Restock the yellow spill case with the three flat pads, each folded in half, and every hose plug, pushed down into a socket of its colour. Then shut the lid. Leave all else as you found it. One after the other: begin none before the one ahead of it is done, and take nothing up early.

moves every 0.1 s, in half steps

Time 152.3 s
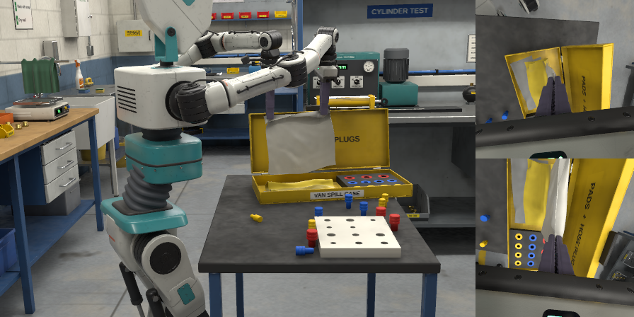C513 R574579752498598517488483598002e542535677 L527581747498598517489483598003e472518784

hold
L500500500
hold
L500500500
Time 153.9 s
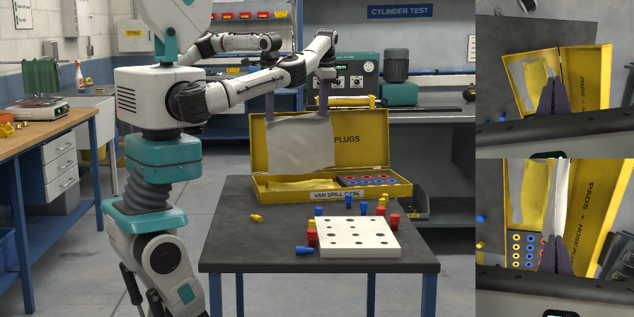C513 R574581754498598519489481598002e542536678 L527583749498598519489481598003e471519786

R498526528504500500500 L498526528504500500500
R499524512 L499524510
R500522496 L500522496
R503522486502500500500 L501522488
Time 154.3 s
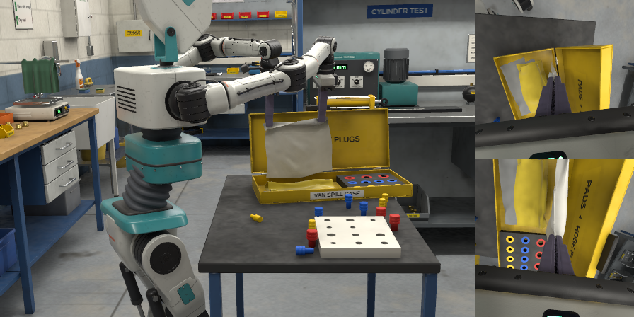C513 R574587757498598520489480597002e542539679 L527589752498598520489480597003e472521788

R503522486 L501522486
R502518480498498500500 L502518480498500500500
R502512472494498499500 L503512470496500500500
R505510466494500499500 L503510466494500499500
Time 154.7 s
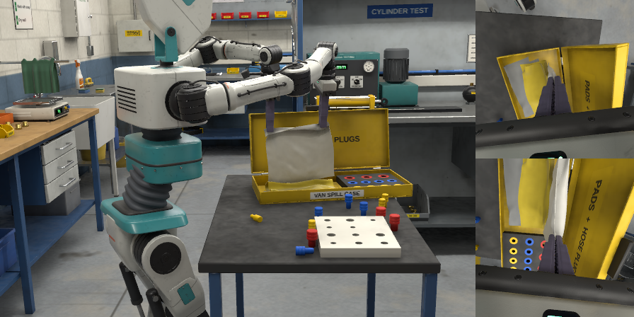C513 R574591753498598519488481597002e545542674 L527592747498598519489481597003e474523786

R505510464494500499500 L505512466494500499500
R505512466494500499500 L505512466494500499500e509502485
R503512468494500499500 L505510466494500499500
R503510466494500501500 L503510466494500499500
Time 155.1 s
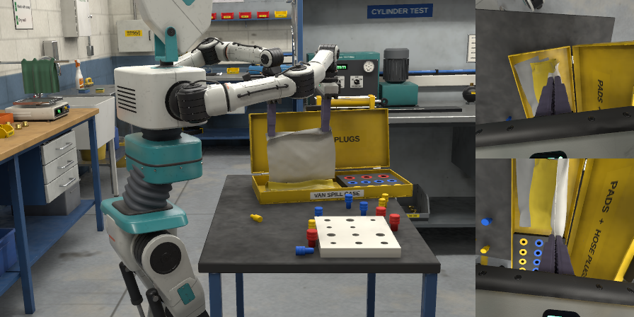C513 R575593746499599515488485598002e547543668 L528595741498599515489485598003e476524783

R503512466494500501500 L503512466494500499500
R503518470494498499500 L505516468492498497500
R505522470492500499500 L505522470492500497500
R504522472492500499500 L502524472492500499500
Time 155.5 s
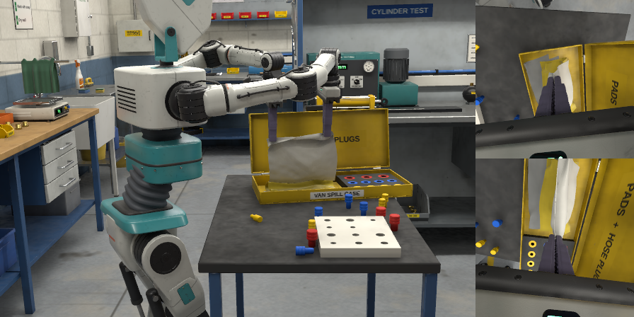C513 R576596739499599511488489599002e548544664 L529598734499599510488490599003e478527781

R505522470492500499500 L503524470492500499500
R503524470492500499500 L505524470492500499500
R503524470492500499500 L505524470492500499500
R502524474492500499500 L502524474492500499500
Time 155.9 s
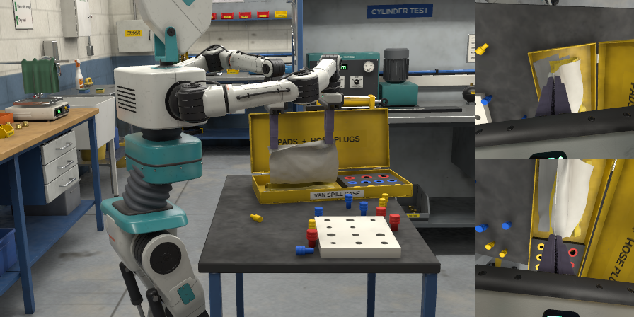C513 R577602732499600504488496599002e549546660 L530604726499600504488496599003e480531779

R504526478492500499500 L502524476492500497500
R504526478492498499500 L504526478492500497500
R502526478492498499500 L504526478492500499500e504510496
R502526478492500497500 L502526478492500499500e506512495
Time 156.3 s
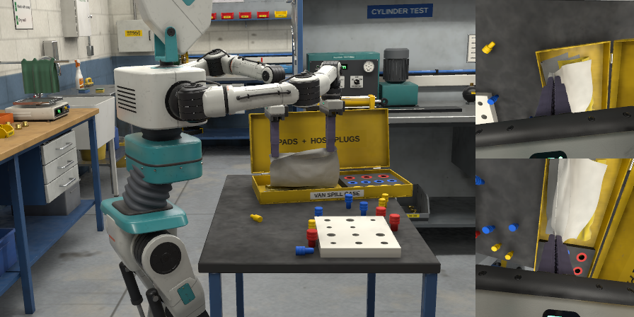C513 R577608727500600498488502599002e549548659 L530610721500600498488502599003e481534779

R502526478492500497500 L502526478492500499500
R502524482494500499500 L502524482494500499500
R503522486494500499500 L503522486496500500500
R503520488 L501522486496500500500
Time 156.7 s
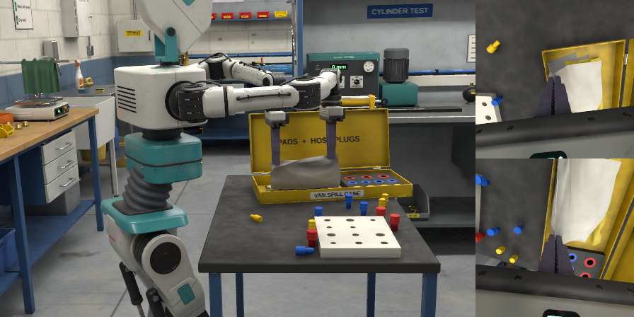C513 R578613723501600493488507599002e550550658 L531615717501600494488507599003e483538778

R501522488496500500500 L501520488494500498500
R501522486494500499500 L501520488494500498500
R501520490 L501520490496500500500
R501512494498500500500 L501512492
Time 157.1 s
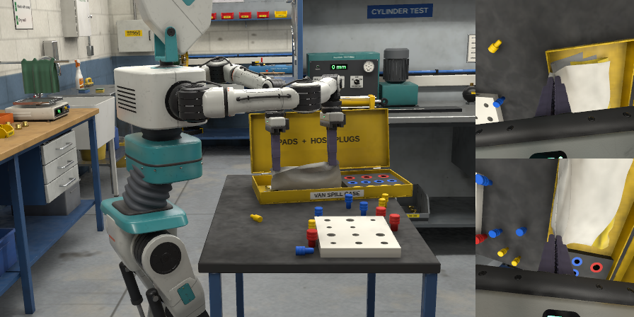C513 R578618720501599490488510599002e550552657 L531620714501599490488510599003e483541779

hold
hold
hold
hold
R502504504 L502504504
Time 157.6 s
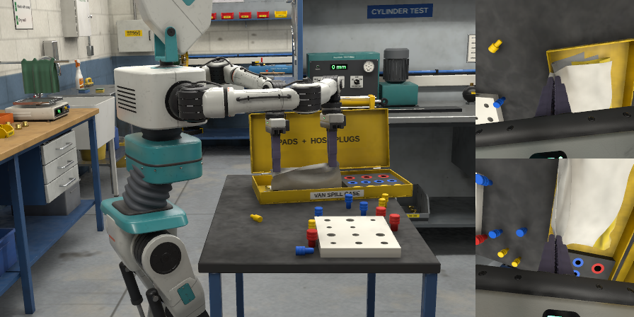C513 R578619720501599490488510599002e550552657 L531620714501599490488510599003e483542778

R501508508 L501510508
R501510508500502500500 L503512512500502500500
R503510510 L503510512
R503510516 L502510520
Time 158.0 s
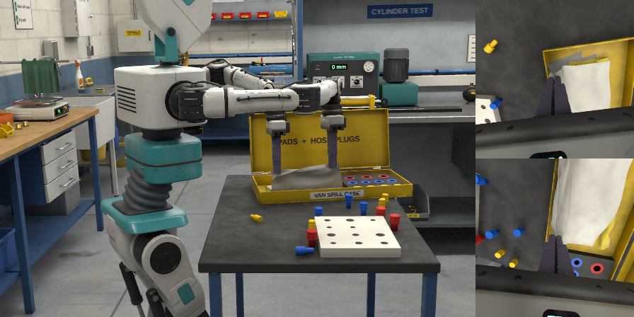C513 R579620722501599490489510599002e549553659 L532623716501599490489510599003e483543780

R502510524500502500500 L502510528500502500500
R502510528 L501510532
R502510528498502498500 L501510530500502500500
R502512524500502498500 L502512528500502500500e493500515
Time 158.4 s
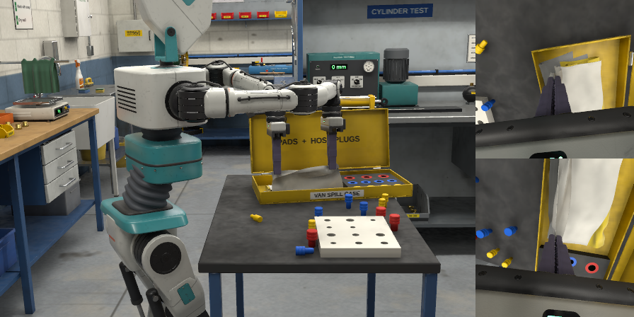C513 R579623727501599489491511599002e548554666 L532625723501599490490510599003e481545784

R502514522500502500500 L500514526500502500500
R502516522500502500500 L500514526500502500500
R500516524500502498500 L500516528
R500516524500502498500 L500516528500502500500
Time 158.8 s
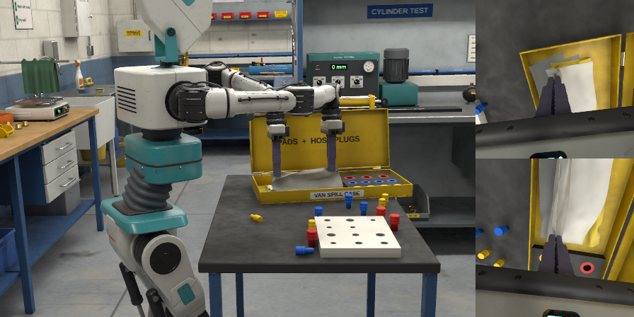C513 R579626733501599489492511599002e546556672 L532628729501599490492510599003e479546788

R500516522500502500500 L500516526500504500500
R500518522500502500500 L500516524
R500518520 L500518522
R498518520500502500500 L498520520500502500500
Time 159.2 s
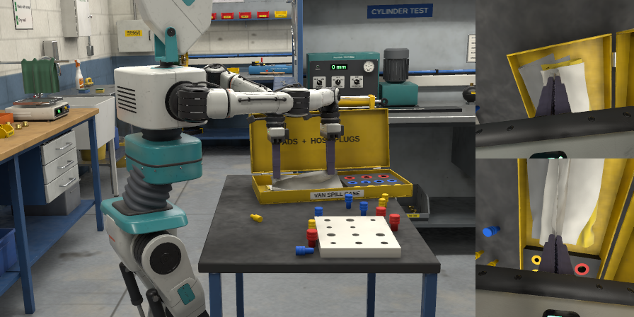C513 R579630737501599489494511599002e544558678 L532632734501599490494510599003e478548791

R498518520 L498518522
R500518518 L500518522
R500516518500502498500 L500518520
R501510512 L499510512
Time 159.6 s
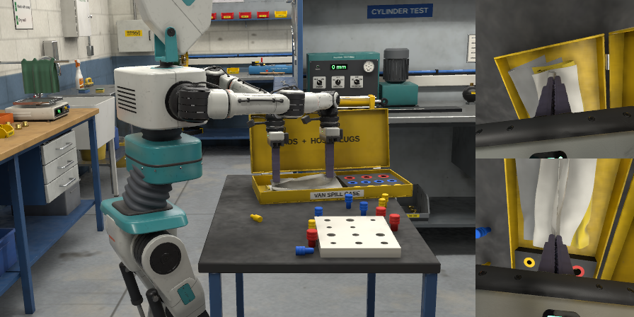C513 R579634741501599489495511599002e540560684 L532636739501599490495510599003e476550794

R500504504 L500502504
hold
hold
hold
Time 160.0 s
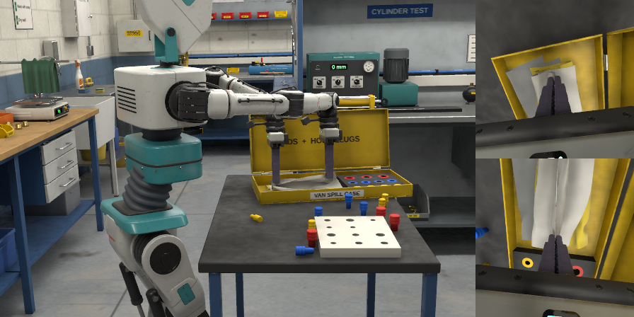C513 R579634742501599490495510599002e540560685 L532636739501599490495510599003e476551794

R501486488 L501486488500502500500
R502472476 L502472476
R502466472 L502468472e509478483
R501468470500500502500 L500470472
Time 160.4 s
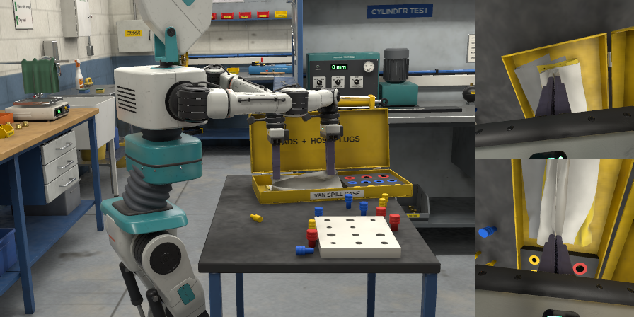C513 R580630738502599490495510599002e543558679 L532632735501599490495510599003e477548791

R501472466 L501472468
R501474460 L503474460
R502476456500502502500 L504476456
R504478456 L504478458500502500500
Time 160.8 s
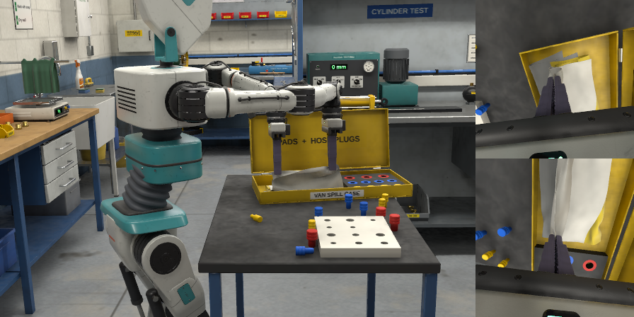C513 R580624729501599490496510599002e547555668 L533626727501599490495510599003e480545786

R503486462 L501486464
R503496466498502500500 L501494468
R503500468 L503500470
R503502470 L504502472498502500500
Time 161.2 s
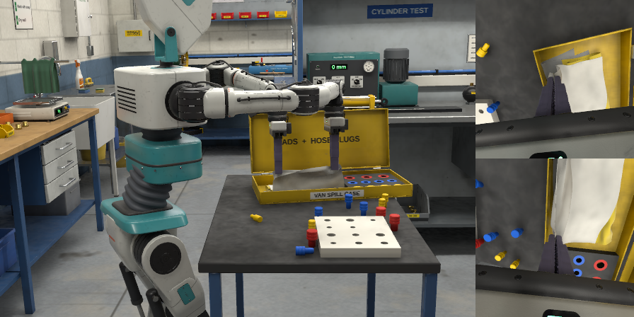C513 R580622722501599490497510599002e549554660 L533624720501599490496510599003e483544781

R502508480 L502508482
R501514494 L500514496500500500500
R500516500 L500518502e502502496
R500516502 L500516502
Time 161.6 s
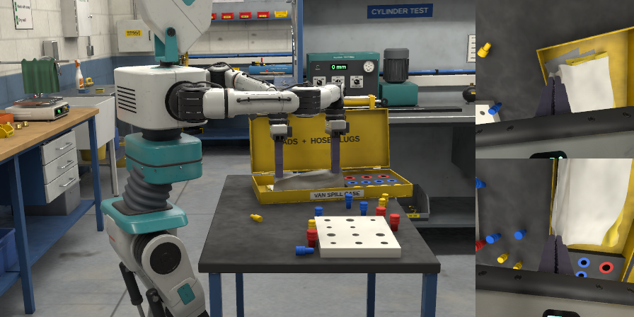C513 R581624719500599489497511599002e550555658 L533627717500599490497510599003e484546779

R499512514 L499510512
R498508528 L498508528
R497504536 L497506536
R497504534 L497504534
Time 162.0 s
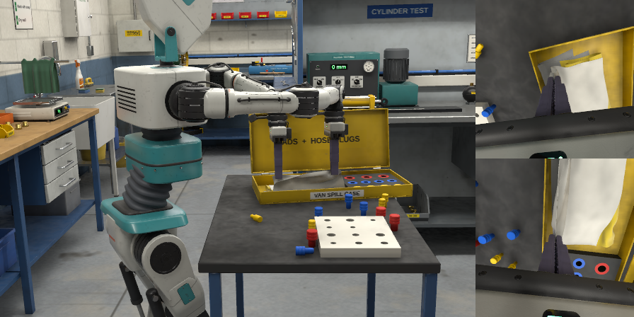C513 R580626724500599489497511599002e549556663 L533628722501599489497511599003e482546783

R497506530 L498506528
R498510526 L498510526
R498510524 L498510524
R498510524 L498508522
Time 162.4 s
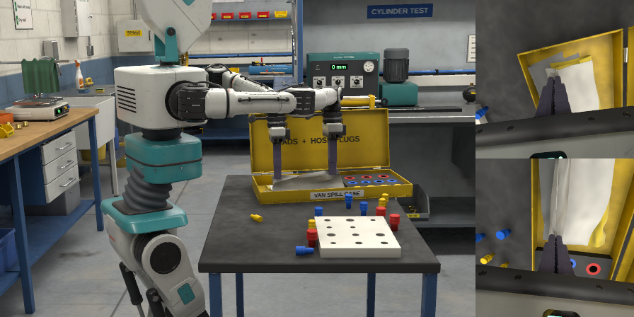C513 R580628729500599489497511599002e547557670 L533630728500599489497511599003e480547787

R498510524 L498508524500498500500
R498510524500498498500 L498510524
R498510522 L498512520
R498512518 L498512518
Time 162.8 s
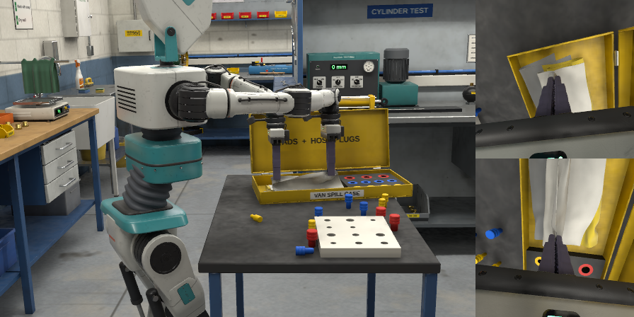C513 R579630735501599489496511599002e545558676 L532632733501599489496511599003e478549790

R498514518 L499514516e495500508
R498514518 L497514516
R498512518500498500500 L497512516500498500500
R499512516 L499512516
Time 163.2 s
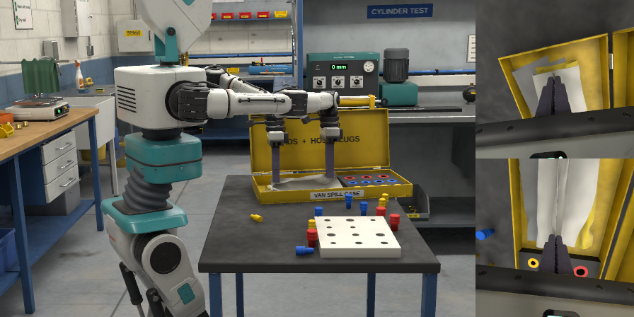C513 R579633739501599489495511599002e542560681 L532635737501599489495511599003e477549793

R499508510 L499508510
hold
hold
hold
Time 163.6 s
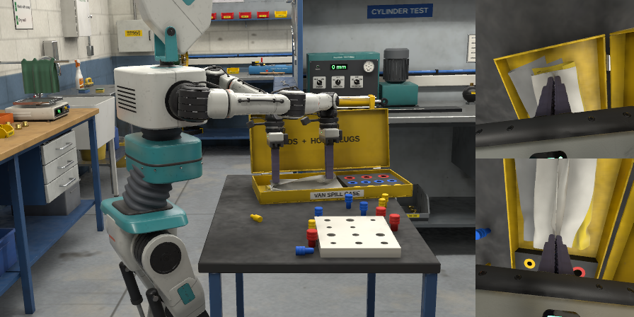C513 R579634741501599489495511599002e541560683 L531636738501599489495511599003e476550793

R500500502500500500531 L500500500500500500531
L500500502
R498498502
R500498504 L500498504
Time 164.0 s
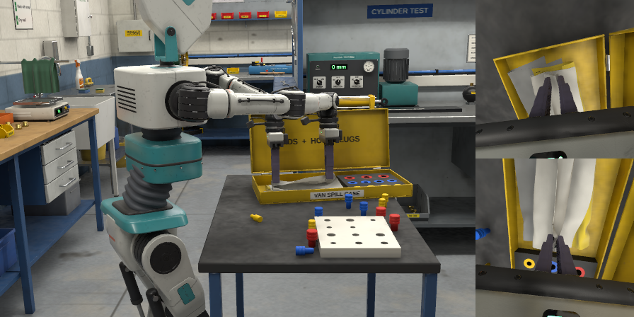C513 R579634741501599489495511599019e541560683 L531636738501599489495511599026e476550793

R499498510504500500500 L499498512504500500500
R496498518508500501500 L498496520510500501500
R496496522510500501500 L496496522512500501500
R498496524512500501500 L496498522510500501500
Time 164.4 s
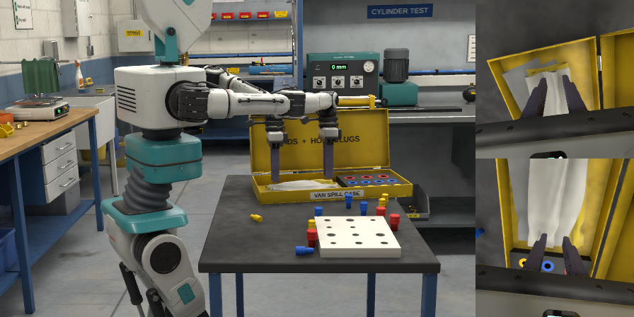C513 R578634744501600494495506600033e541560683 L531636742500600495495505600034e476548793

R498498522512500501500 L498498524510500501500
R498498522510500501500 L498496524510500501500
R498498522510500501500 L498496522510500501500
R496496522510500501500 L498496522510500501500
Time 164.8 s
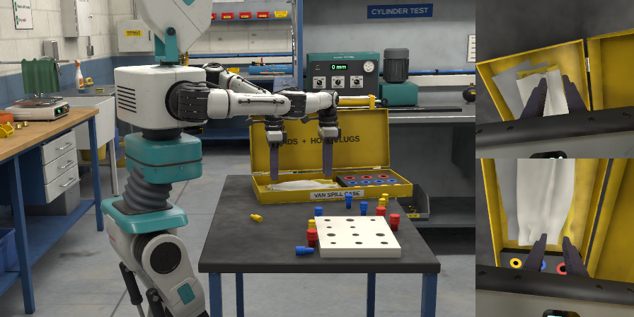C513 R578633749500600502495498600033e542561682 L530635746500600501495498600034e476546793

R495486514508500501500 L497486512508498501500
R496474506506498501500 L496474502506498501500
R496468500504498500500 L494470496504498498500e501476494
R496468498504498500500 L494470496504498500500e501474492
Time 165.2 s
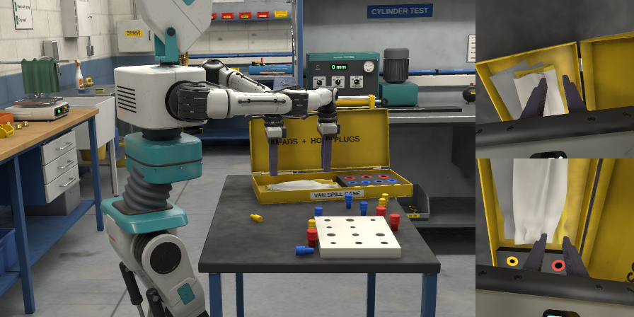C513 R577628751500600507494493600033e543559679 L530630748500600507494493600034e476543792

R495466494502498500500 L495466490502498500500
R495464486498498500500 L496464482498498500500
R493464483496496500500 L494464477496498500500
R495464484 L494464477498496500500
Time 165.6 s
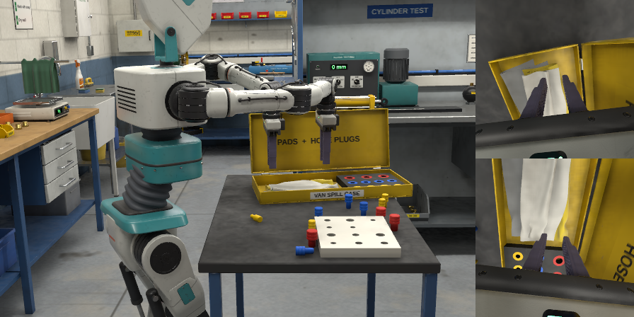C513 R576620749500600507492493599033e545555675 L528622745500600507492493599034e476538791

R493464483496496502500 L496462480498496502500
R495464484 L496466480496498502500
R497478490498498500500 L497480488
hold
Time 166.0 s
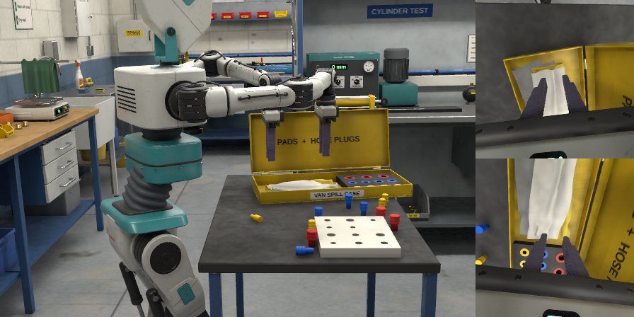C513 R575614745500600505490495599033e546552673 L527616741499600505490495599034e476535790

hold
L500500502
R500502500500500500473 L500502500500500500473
R503510492500502500500 L504508494
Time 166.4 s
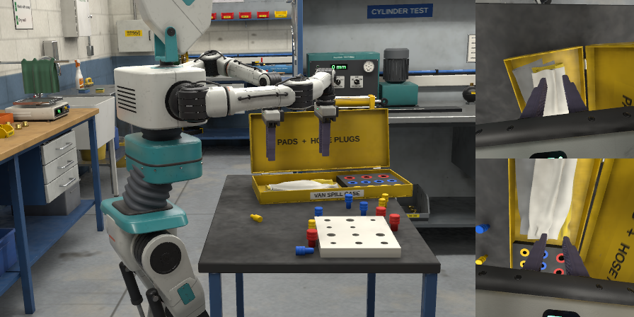C513 R574614745500600505490495599033e546552673 L527616741499600505490495599034e476535790

R505520484502502500500 L507516489502502500500
R506526476502504500500 L509524483
R506530472502504500500 L510528479502504500500
R506534472502504500500 L512530477502504500500e516508471
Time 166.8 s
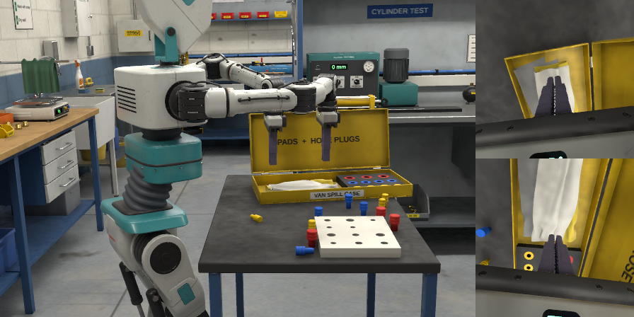C513 R576619741500600506492494599003e548555667 L529621737499600506492494599003e479538786

R507536470504504500500 L514532477504504498500e517510469
R507538468504504500500 L514532477504506498500e516518471
R507536468502504500500 L512534475502506500500e514520473
R507534470502504500500 L512532477502504500500
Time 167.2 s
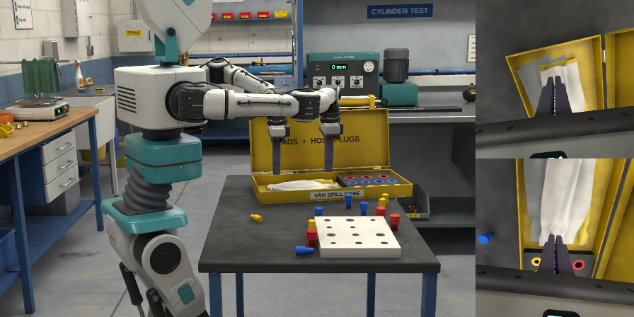C513 R577627734500600509495491600003e549559659 L532628732499600509496491600003e483542779

R506532472502504500500 L512528479502504500500
R506528476502504502500 L509524483502504498500
R506522482502504500500 L507520487
R503512490 L503512492
